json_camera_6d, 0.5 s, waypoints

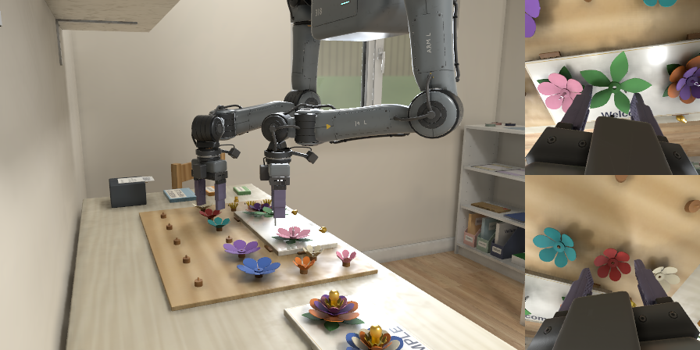R -145 78 1224, 1 98 20, -77 -12 63, 66. L 40 87 1115, 1 98 20, -5 -20 98, 61. Base. Camera 381, -1 -98 -20
{"right": {"position": [-0.145, 0.078, 1.224], "rotation": [-0.641, 0.165, -0.750, -0.767, -0.120, 0.630], "gripper": 0.066}, "left": {"position": [0.040, 0.087, 1.115], "rotation": [-0.999, 0.016, -0.047, -0.049, -0.196, 0.979], "gripper": 0.061}, "base": [0.000, 0.000, 0.000]}

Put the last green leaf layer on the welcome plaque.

{"right": {"position": [-0.145, 0.078, 1.224], "rotation": [-0.641, 0.163, -0.750, -0.768, -0.119, 0.630], "gripper": 0.066}, "left": {"position": [0.050, 0.083, 1.136], "rotation": [-0.999, 0.017, -0.047, -0.049, -0.200, 0.979], "gripper": 0.051}, "base": [0.000, 0.000, 0.000]}
